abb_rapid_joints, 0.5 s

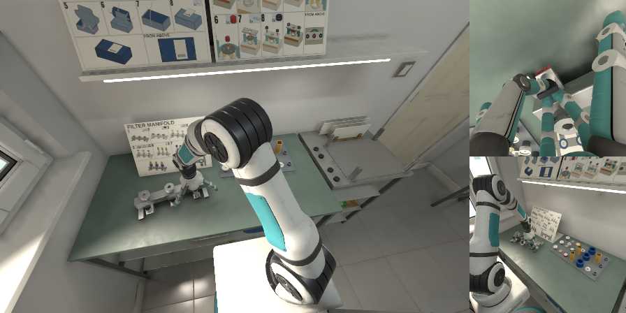R joints -35 32 110 0 37 21, 465 289 71, 0 0 -100, 97 25 0, 8, tips 0 -11 145, 102 -33 139, 7 11 147, -7 10 147, -98 -32 140. Torso joints 714. Base. Camera 14 171 818, 65 -12 -75, -18 -98 0
MoveAbsJ [-35.4,32.4,110.2,0.3,37.3,20.6], vmax, fine, tool0;
g_MoveTo 7.8;
Set_thumb [0.0,-10.5,144.8];
Set_index [101.9,-33.2,138.5];
Set_middle [6.7,10.8,146.5];
Set_ring [-7.3,10.1,146.6];
Set_little [-98.0,-31.9,140.3];
Set_torso [714.1];
Set_base [0.0,0.0,0.0];

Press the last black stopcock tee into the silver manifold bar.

MoveAbsJ [-35.5,32.6,110.5,0.2,36.9,20.8], vmax, fine, tool0;
g_MoveTo 0.0;
Set_thumb [0.0,-6.5,144.1];
Set_index [104.0,-33.9,137.5];
Set_middle [5.9,6.2,144.7];
Set_ring [-4.0,5.5,144.4];
Set_little [-98.3,-31.9,140.1];
Set_torso [712.0];
Set_base [0.1,0.1,0.0];
